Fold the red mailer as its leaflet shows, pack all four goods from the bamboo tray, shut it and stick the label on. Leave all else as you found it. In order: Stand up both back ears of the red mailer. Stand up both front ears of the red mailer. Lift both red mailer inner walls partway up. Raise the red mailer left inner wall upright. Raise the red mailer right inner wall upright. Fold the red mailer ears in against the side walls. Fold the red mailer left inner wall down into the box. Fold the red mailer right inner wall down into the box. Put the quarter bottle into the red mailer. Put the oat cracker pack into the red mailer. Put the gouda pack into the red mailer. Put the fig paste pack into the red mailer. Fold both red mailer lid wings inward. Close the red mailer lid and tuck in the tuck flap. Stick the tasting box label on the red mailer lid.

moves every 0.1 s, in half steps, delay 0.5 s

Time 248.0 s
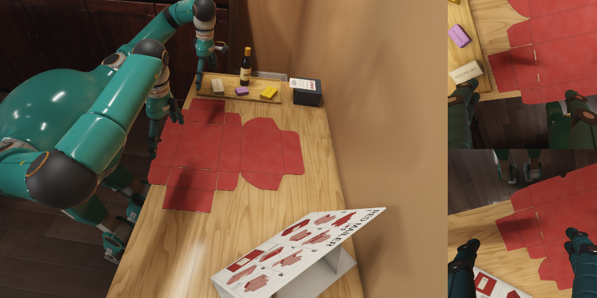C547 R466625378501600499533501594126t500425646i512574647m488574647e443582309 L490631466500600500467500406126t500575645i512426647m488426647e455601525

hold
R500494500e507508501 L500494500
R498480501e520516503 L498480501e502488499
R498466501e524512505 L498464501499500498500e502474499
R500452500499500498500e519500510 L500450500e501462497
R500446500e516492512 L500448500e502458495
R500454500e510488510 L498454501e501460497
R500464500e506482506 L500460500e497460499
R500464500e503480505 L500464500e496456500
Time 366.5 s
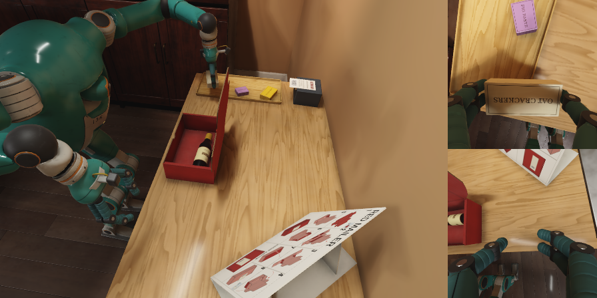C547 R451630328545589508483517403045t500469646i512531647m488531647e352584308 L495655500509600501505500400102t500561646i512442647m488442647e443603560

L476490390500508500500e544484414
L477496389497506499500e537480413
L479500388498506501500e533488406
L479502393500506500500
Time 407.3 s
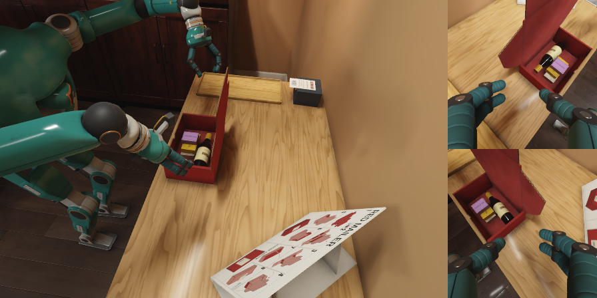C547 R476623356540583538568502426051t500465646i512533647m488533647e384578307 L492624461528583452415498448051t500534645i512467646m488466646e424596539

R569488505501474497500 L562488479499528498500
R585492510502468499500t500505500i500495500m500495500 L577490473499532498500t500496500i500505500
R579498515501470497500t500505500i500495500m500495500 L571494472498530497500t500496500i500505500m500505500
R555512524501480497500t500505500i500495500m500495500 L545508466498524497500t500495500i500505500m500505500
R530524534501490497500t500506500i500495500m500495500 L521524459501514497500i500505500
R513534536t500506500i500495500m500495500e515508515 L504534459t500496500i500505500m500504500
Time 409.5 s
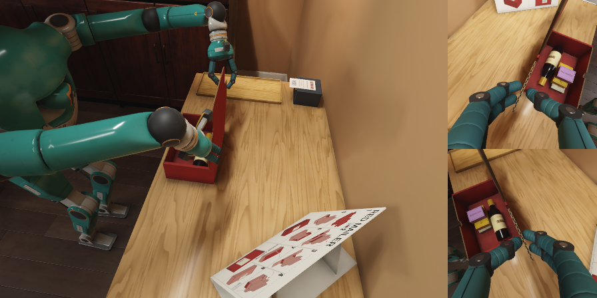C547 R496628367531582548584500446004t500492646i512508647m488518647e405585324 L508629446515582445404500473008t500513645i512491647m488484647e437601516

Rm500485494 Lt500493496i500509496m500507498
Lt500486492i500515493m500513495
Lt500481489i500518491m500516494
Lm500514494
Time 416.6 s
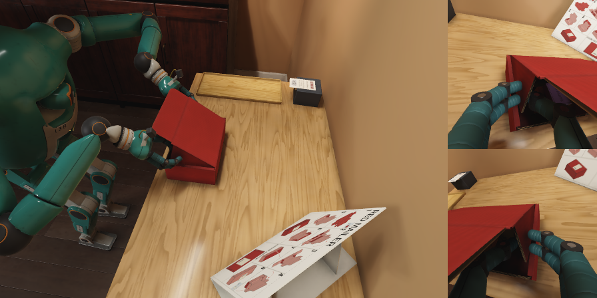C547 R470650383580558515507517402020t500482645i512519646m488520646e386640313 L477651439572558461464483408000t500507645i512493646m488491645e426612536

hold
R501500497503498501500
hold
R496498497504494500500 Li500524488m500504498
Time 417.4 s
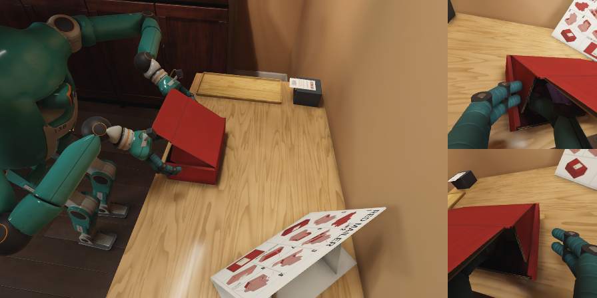C547 R470650383579559516507517402090t500446646i512553647m488553647e385640313 L477651439572558461464482408000t500507645i512493646m488491645e426612536

R472482495514480497500
R473486476511486499500
R476490449
R492486431502492503500
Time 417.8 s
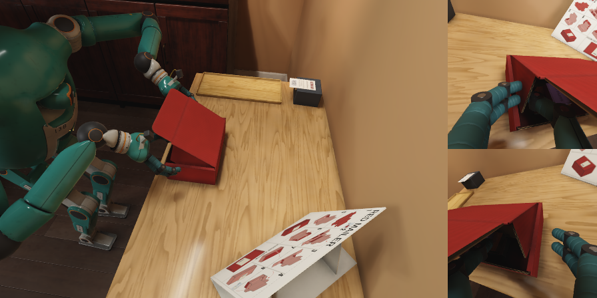C547 R467649382578557525515523404090t500446646i512553647m488553647e380639309 L477651439572558461464482408000t500507645i512493646m488490645e426612536

R517474427501484511500e473430472
R543464428503480517500e506456490
R564460442504476520500e549486514
R578464468506472519500
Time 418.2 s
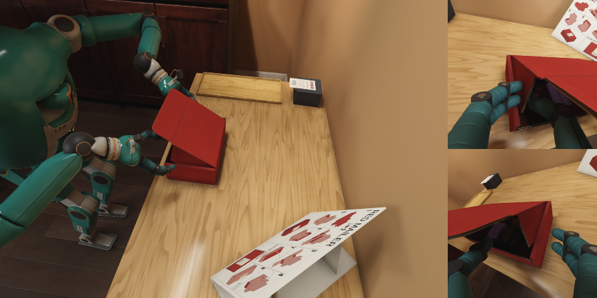C547 R461645380575552541528532409090t500446646i512553647m488553647e370635302 L477651439572558461464482408000t500507645i512493646m488490645e426612536

R590474505504474516500
R594488533503480514500
R594492546503482514500
R588498556501484513500
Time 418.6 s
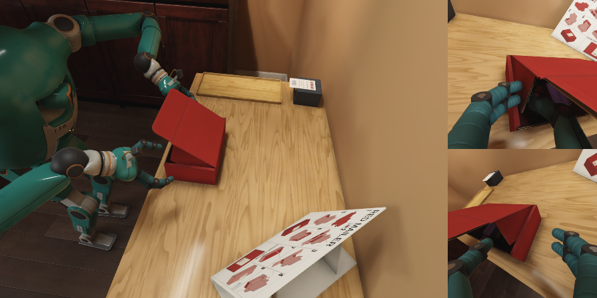C547 R464640365567556549534535413090t500446646i512553647m488553647e364623296 L477651439572558461464482408000t500507645i512493646m488490645e426612536

R577506569500486512500
R561516581500488509500
R545524589502490508500
R531528593501492506500
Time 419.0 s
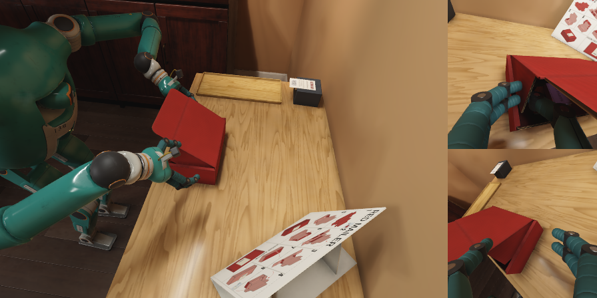C547 R482634365549562562544543421090t500446646i512553647m488553647e386623307 L477651439572558461464482408000t500507645i512493646m488490645e426612536

R526528596501494506500
R521536591500496504500
R515552576499496503500 Lm500503499
R509556554501498502500 Li500524488
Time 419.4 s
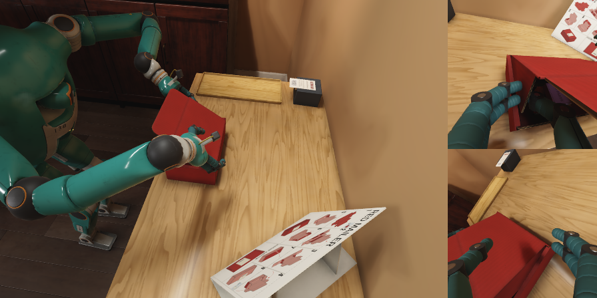C547 R498635379535565568550548428090t500446646i512553647m488553647e407619326 L477651439572558461464482408000t500507645i512493646m488490645e426612536

R506534527
R501510506500500500500
R499502498 L501504497503502501500
Li500523489
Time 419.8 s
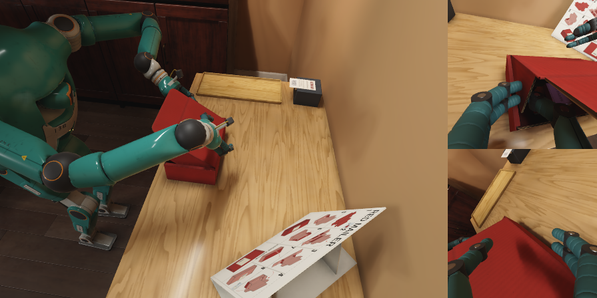C547 R504641400528566570551551431090t500446646i512553647m488553647e416619342 L477651439572558461464482408000t500507645i512493646m488490645e426612536

hold
hold
hold
hold
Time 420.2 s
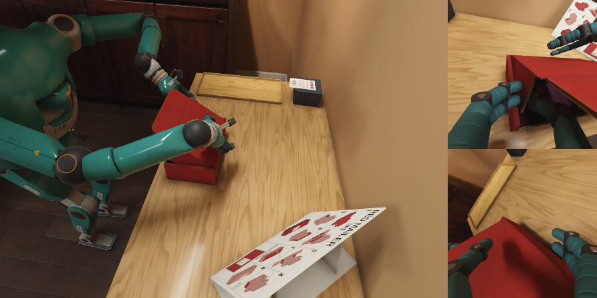C547 R505649407527566570552552432090t500446646i512553647m488553647e417622348 L477651439572558461464483408000t500507645i512493646m488490645e426612536

hold
R500508500 L506504494t500488494i500515494m500502500
R499512498499500498500 L508506493t500498499i500503499m500501500
R497514499 L507506496501504502500t500501500i500499500m500499500
R496510500 L504504500498506501500t500502500i500498500m500497500
R496508500 L499500503494510501500t500503500i500497500m500496500
L492494507490514503500t500507500i500493500m500493500
R500502500 L483488510488518502500t500517500i500483500m500485501
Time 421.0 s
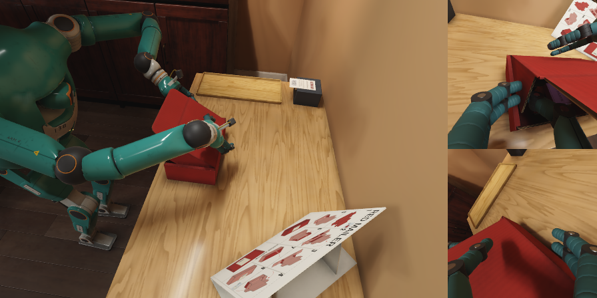C547 R505649407527566570552552432090t500446646i512553647m488553647e417622348 L478651439572558461464483408000t500507645i512493646m488490645e426612536

R500502500501500502500 L476484511485520502500t500516500i500483500m500485501
R498500501503500505500 L475484512485520502500i500488500m500491501
R498498501501500506500 L476484518486518503500i500495500
R498498501503500505500 L485488538492512502500i500499500
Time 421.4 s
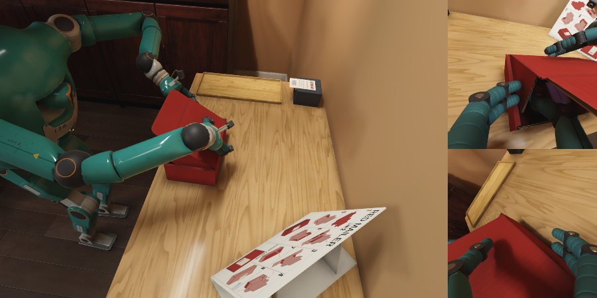C547 R504652407527566570552551432090t500446646i512553647m488553647e416624346 L478652439570558457460481410004t500510645i512490647m488488645e425612538

R496498500503502505500 L493490557500506500500t500501500
R494500501 L488480544513508495500
R496498500502502503500 L476468515526512490500
R497500499 L470464499532516487500
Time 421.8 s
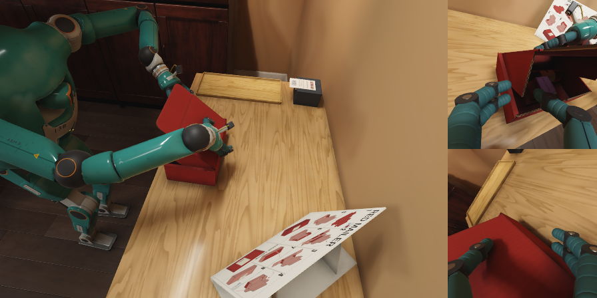C547 R504652407526566571551553432090t500446646i512553647m488553647e416624347 L473649441562553442449471419035t500526646i512474647m488474646e417608546

R497500499502502503500 L470464496533518486500
R497500499501502502500 L470464499534516488500e504464491
L469462497534516488500e508464486
L470464491533516489500
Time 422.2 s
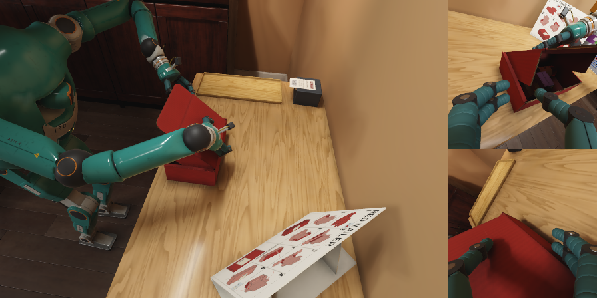C547 R503652407525566571549555432090t500446646i512553647m488553647e416624347 L470645450558553438443472423038t500528645i512473647m488473647e408599554

Rm500499500 L474464487532516487500
R500500500 L479466482532518487500
L481466478534518488500
L483468470534516488500
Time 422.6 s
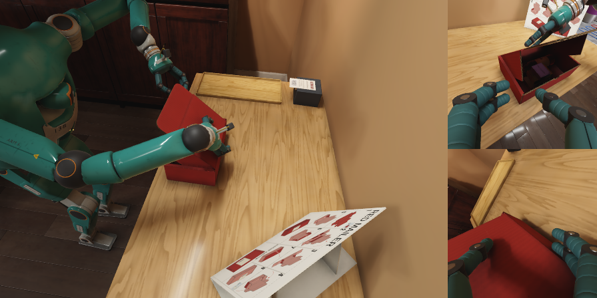C547 R502651407524565572547557432090t500446646i512553647m488554646e416624346 L464637449556562445432497427038t500528645i512473647m488473647e409592553

L490470465532516487500
L492470461532516487500
L493472458532516487500
L492472456533516486500
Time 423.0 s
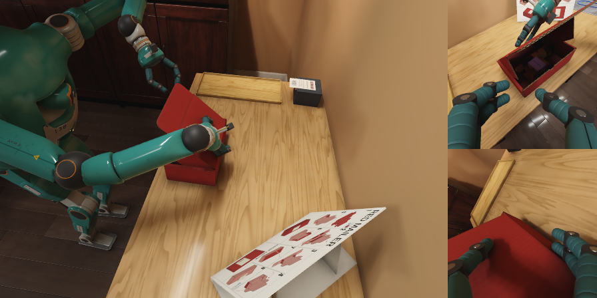C547 R502651407524565572547557432090t500446646i512553647m488553646e416624346 L458630447556569454424520438038t500528645i512473647m488473647e413587548

L492472456533516486500e534464422
Rm500499501 L494472453532516487500e528460418
L497472449533516489500
L502474442533516489500
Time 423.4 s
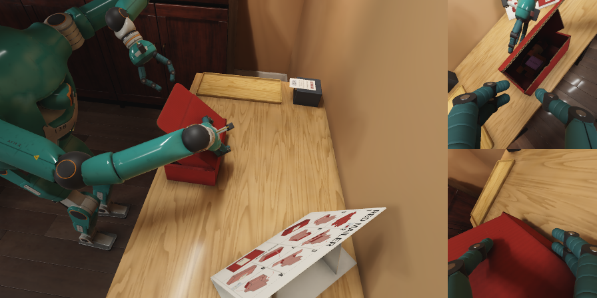C547 R502651407524565572547557432090t500446646i512553647m488553646e416624346 L455623440558573465421541455038t500528645i512473647m488473647e423583536

Rm500498500 L507476430533516486500
L515476416533516486500
L519480414530516488500
L513488445518510492500
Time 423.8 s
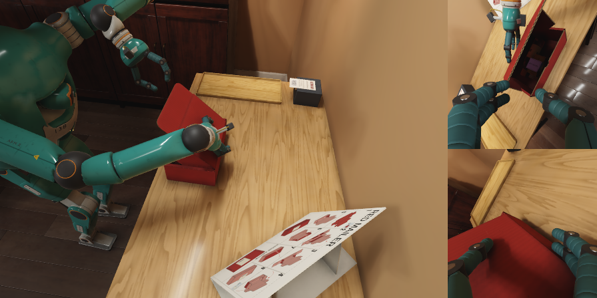C547 R502651407524565572547557432090t500446646i512553647m488553647e416624346 L454617431562575476422558477038t500528645i512473647m488473647e431575519

hold
hold
L499500503
hold
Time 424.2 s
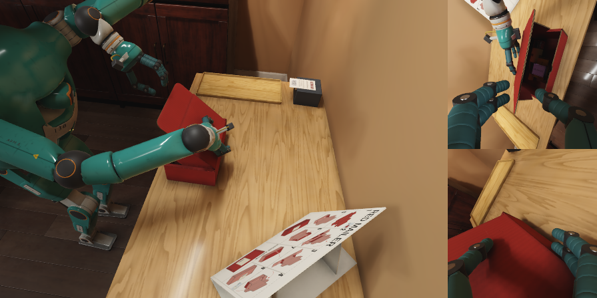C547 R502651407524565572547557432090t500446646i512553647m488553647e416624346 L456612416567573486426567502038t500528645i512473647m488473647e435569497

Rm500499500
L500500500
hold
hold
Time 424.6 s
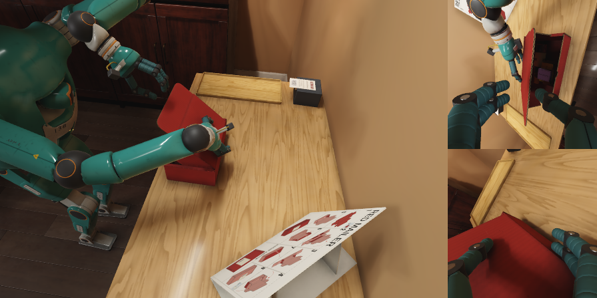C547 R502651407524565572547557432090t500446646i512553647m488553647e416624346 L457610410568572490429569511038t500528645i512473647m488473647e435567489

L505528497499502489500t500495500i500505500m500505500
L511554496497504481500
L520554496497502483500t500495500i500505500m500505500
L527540494497500486500t500495500i500505500m500505500
L531532494498500488500t500495500i500505500m500505500
L529528495499500489500t500495500i500505500m500505500
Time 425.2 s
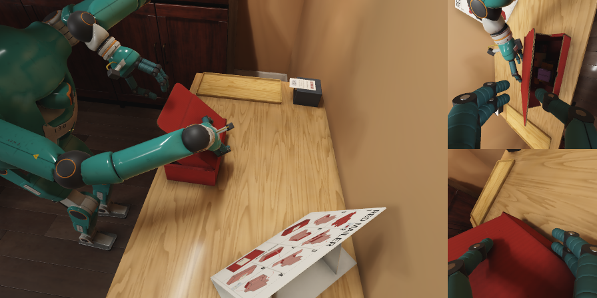C547 R502651407524565572547557432090t500446646i512553647m488553647e416624346 L457611409569571489430570511038t500528645i512473647m488473647e435568488

L519518497499500494500t500495500i500505500m500505500
Lt500495500i500505500m500505500
Lt500495500i500505500m500505500
Lt500495500i500505500m500505500
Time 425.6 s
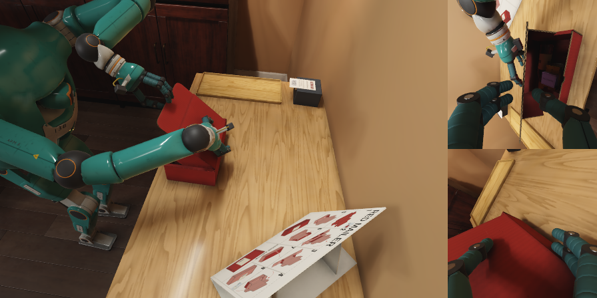C547 R502651407524565572547557432090t500446646i512553647m488553647e416624346 L461620408577563487438578510027t500522645i512478647m488479647e437573488

Lt500495500i500505500m500505500
Lt500495500i500505500m500505500
Lt500495500i500505500m500506500
Rm500499499 Lt500495500i500505500m500506500
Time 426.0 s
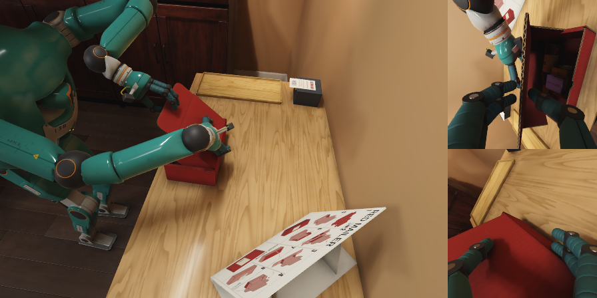C547 R502651407524565572547557432090t500446646i512553647m488553647e416624346 L466624407580559486442581510015t500516645i512484647m488485647e438576487

Lt500496498i500503498m500504498
Lt500488493i500509495m500510494
L503500501499500498500t500480488i500515492m500516491
R500500500501502502500 L506494499497500483500t500478487i500517492m500517491
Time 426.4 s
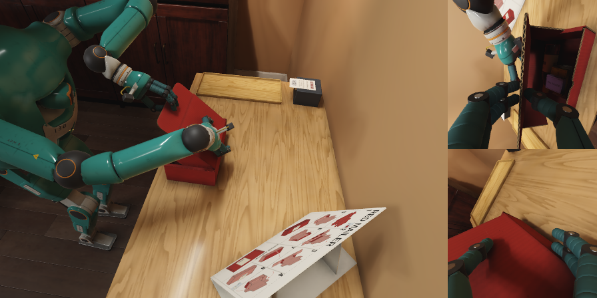C547 R502651407524565572547557432090t500446646i512553647m488553647e416624346 L466624408580559486442581510003t500510645i512490647m488490647e438576487

R502498499503504505500m500500501 L511490499495500471500t500479488
R502498499503504505500 L512488498493500463500
R503498501503504505500 L515488498493500463500t500480489m500517491e497498479
R503500501505504504500 L514488497493500463500m500518491e492480473
R503500501503504505500 L512490498495500462500e488474461
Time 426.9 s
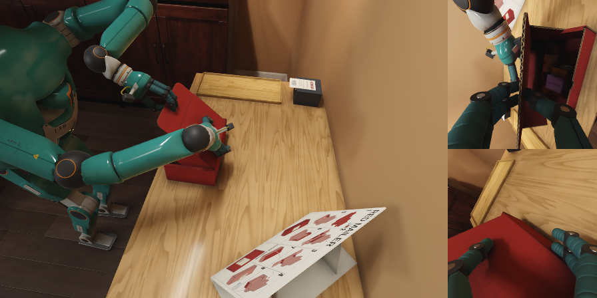C547 R502652407524565572547557432090t500446646i512553647m488553646e416624346 L466624408580559486442581510000t500507645i512493646m488493646e438576487

L511494499494498460500e486474450
L506500499492498461500t500482490i500519490m500520490e484476442
L498508501493500463500e480486431
R498504501500500500500t500501500 L496514500495500462500e480498422
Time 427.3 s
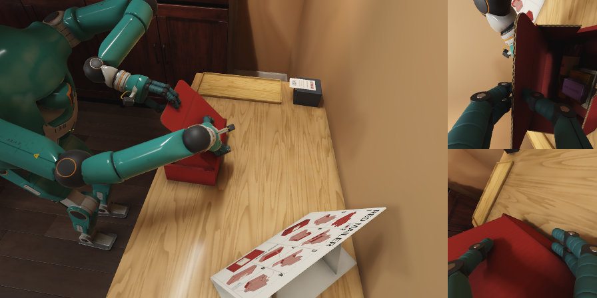C547 R503651407524564573543560433090t500446646i512553647m488553647e417624347 L469621407592537484464593506000t500506644i512492647m488492647e438577484

R498502501 L496516500494498460500e479510418
L496518500494498460500e477522412
L496520500494500460500e450512386
R500502500 L498520501493500463500e417504359
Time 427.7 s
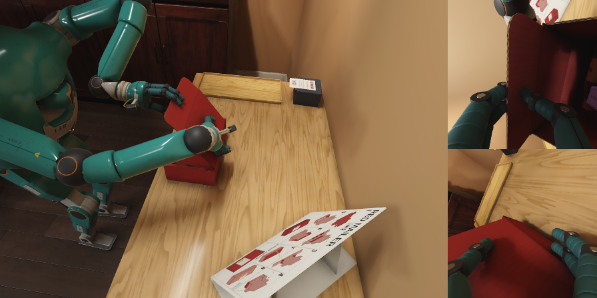C547 R503651407524564573540562433090t500445645i512553647m488553647e417623348 L471620407598509483491600501000t500506644i512491647m488491647e435571474

L498522501495498475500e431516392
L498524501t500483492i500521489m500521489e464524442
L501532502499498503500e484524472
L503540501500500509500e484518475
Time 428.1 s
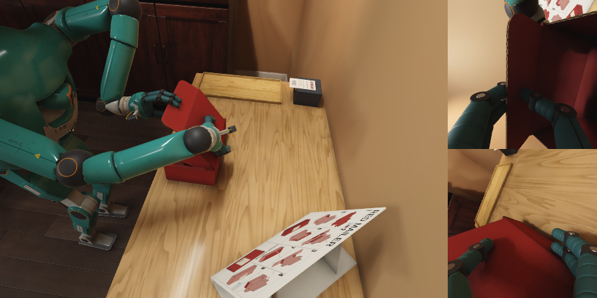C547 R503651407524563574539563433090t500445645i512553647m488553647e417624347 L469623407597482483518598497000t500506643i512491647m488491647e431573457

L504544500503498514500t500486493m500523488
L507542501503498519500
L507532501503498517500
hold
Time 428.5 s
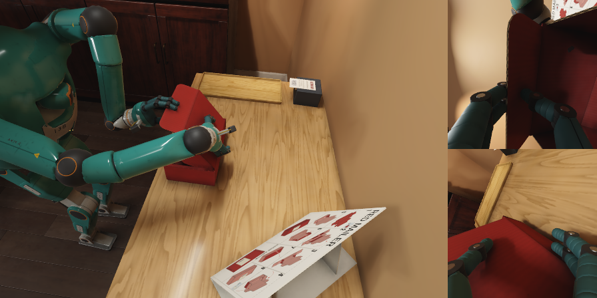C547 R503651407524563573539563433090t500446645i512553647m488553647e417623348 L468626407592464484536593494000t500505643i512491647m488491647e418575436

Lt500483490i500519490m500520489
hold
Lt500486492i500515493m500516492
R500502500499500498500 L501510502502500512500t500494498i500506498m500506498
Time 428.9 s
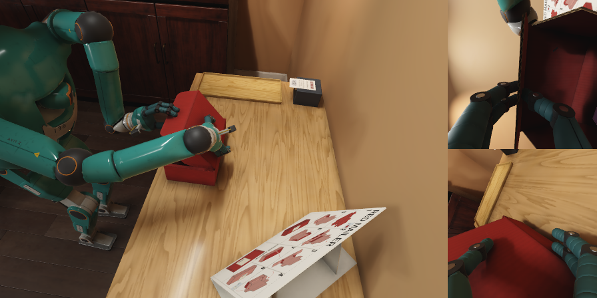C547 R503651407524564573540562433090t500446645i512553647m488553647e417623348 L468633407594470484529595495000t500505644i512492646m488491647e416577433

L495512503505500522500t500501500i500499500m500499500
R500502500499500498500 L493514504506498531500t500502500i500498500m500498500
R498502501499498498500 L495516503507498537500t500503500i500497500m500497500
R497502499498498497500t500500501 L494520501507498542500t500504500i500497500m500498500
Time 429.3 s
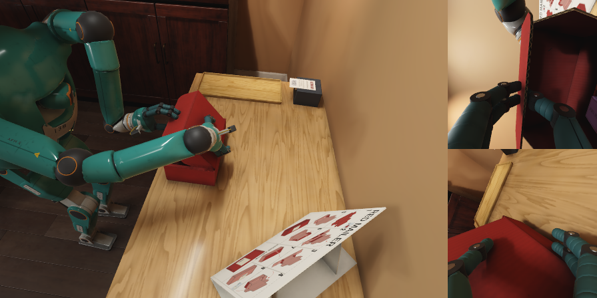C547 R503651407524564573540562433090t500446645i512553647m488553647e417623348 L468634407595473484527596495000t500506645i512492646m488492646e416577433

L495524503507498542500t500511500i500491499m500492499
R500502500499498498500 L495524503507500542500t500510500i500491499m500492499e518462554
R500502500497498499500 L495522503507500542500t500508500i500492499m500493499e531472568
R498502501497498499500 L495520503507500542500e535480575
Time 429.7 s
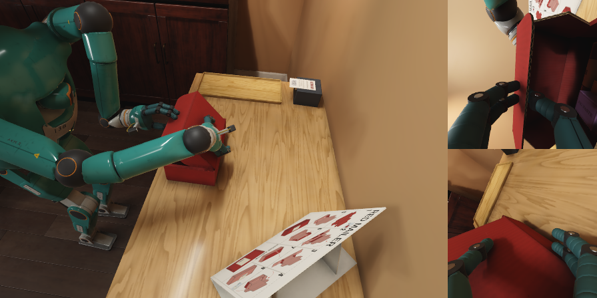C547 R503651407524564573541561433090t500446645i512553647m488553647e417624347 L467635407598488483512599498003t500508645i512488647m488488647e416572436

R498502501499498498500t500500499 L497522502507500542500e535488575
R500502500498498497500m500499500 L498524501507500542500i500502500m500503500e536494576
R500502500 L501522502507500542500m500504500e534502573
R500502500499500498500 L503524501507500542500i500503500e526502563
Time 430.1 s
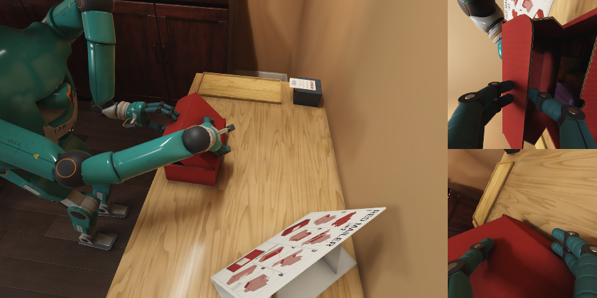C547 R503651407524564573544560433090t500446646i512553647m488553647e416624347 L465639408597516483485599502024t500518645i512478646m488477647e417562444

R498502501499500498500 L504526500507500542500t500500501i500504500e516498550
R498502501499498498500 L504528500505502538500t500501500i500504500m500504500e511502537
R500500500499498498500m500498500 L506528499505502534500t500498500i500500501m500500501e511506528
R500500500 L503530498504500528500t500492497i500503499m500503499e510508517
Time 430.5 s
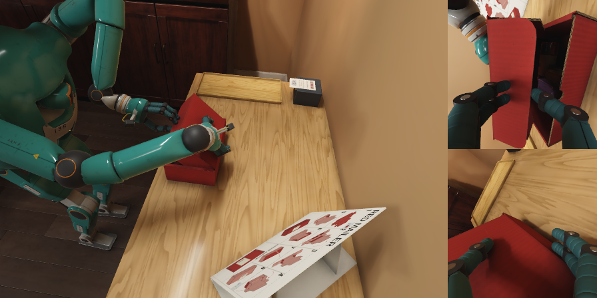C547 R502651407524565572546558433090t500446646i512553647m488553647e416624347 L464643408590542485459591507030t500521645i512474646m488474646e424559459

R497500499499500498500 L502530499502500520500t500488496i500506499m500506499
L500522500501500513500t500502500i500500501m500500501
R500502500 Li500497502
L499504498m500495503
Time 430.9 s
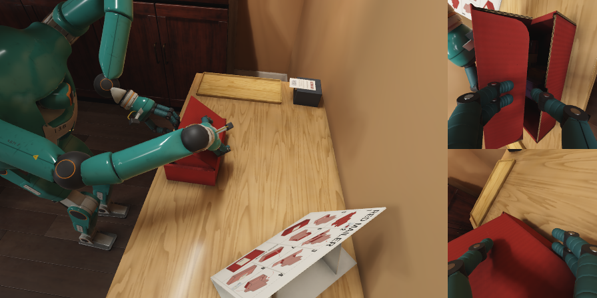C547 R502652407525565572548556433090t500446645i512553647m488554647e416624346 L464648408576564488437577511025t500521646i512480646m488479646e427558469

Li500495502m500495502
Li500495502
R500500500500500500500
Li500496501m500496501
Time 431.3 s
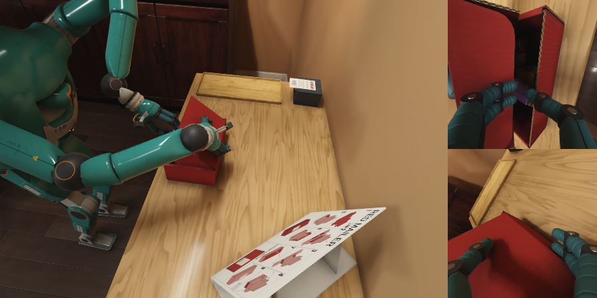C547 R502652407525565571549555432090t500446645i512553647m488553646e416625345 L464653408568573489428569512015t500516644i512484645m488483645e429560471

hold
R496502500497500495500 L499510498500502504500
R492504502495498487500 L497520499501502506500
R489506501494498481500 L493524499501500511500
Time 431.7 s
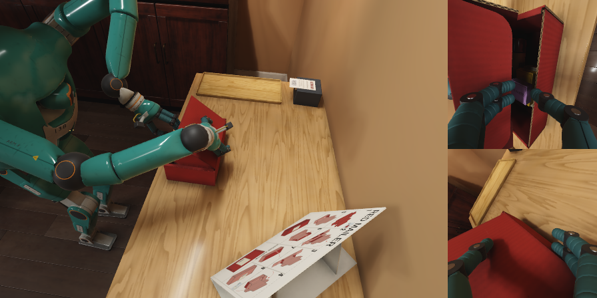C547 R502652407525565571549555432089t500446645i512553647m488553646e416625346 L464653408568573489428568512023t500521645i512481647m488481647e429560471

R489510501492498477500 L489522501501500511500
R489512501491498475500 L489516501501500511500m500499501
R488516502491498475500 L489512501502500512500i500499500
R489518504489500476500m500501500 L491504500501500511500m500499500
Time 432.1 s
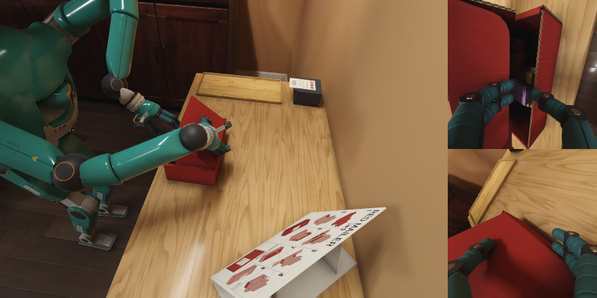C547 R501652407527566571551552432090t500446645i512553647m488553646e416625345 L464654408567574489427568512024t500521645i512479647m488479647e429560471

R489520504489500476500 L491498500499500507500i500498500
R489522504488498479500t500499501 L485494502
R491524505488498479500 L479494503499502503500
R491524505488500479500t500498501 L473486508i500496500m500496500
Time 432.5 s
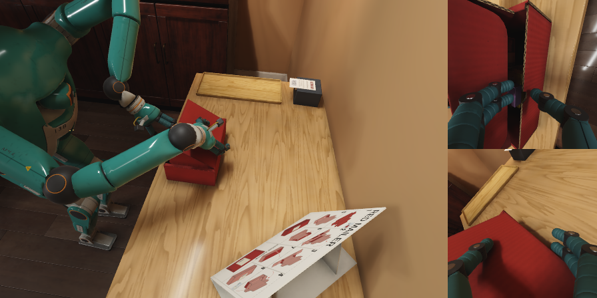C547 R500652408537563568559540430089t500446645i512553647m488552647e412629339 L461658409562578490423563513024t500521645i512479647m488480647e430563471

R492524507488502479500 L471476518499500503500i500495501
R494522506490502483500 L470464533i500499500m500499500e483462532
R496520505491502484500t500499500 L474450544i500501500m500501500
R496518505492504486500m500498501 L483460535i500502500
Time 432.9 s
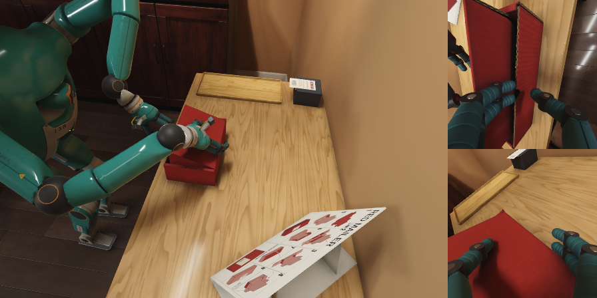C547 R499653408548560565564527428089t500447645i512553647m488553647e408632334 L458658409559580490421560513022t500521645i512482646m488482647e430562472

R496518505494504490500 L494484515
R497516502497502495500m500496501 Lm500501500
Rm500497501
Rt500503500i500498500m500496501
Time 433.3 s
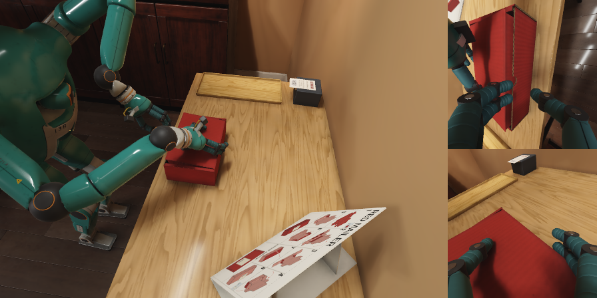C547 R498655409557556561566513426091t500446646i512553647m488555646e405635331 L452652414558581490420559513026t500521645i512478647m488478647e428557476

Rt500507500i500495500m500494501
Rt500508500i500495500m500492501 L501500502t500502501i500498500m500498500
R502506499500500504500t500505500i500498500m500494501 L511492524502498499500t500503501i500497500m500497500e509508532
R505496497501500511500t500498500i500505500m500499500e509494509 L527478556504496495500e506508565
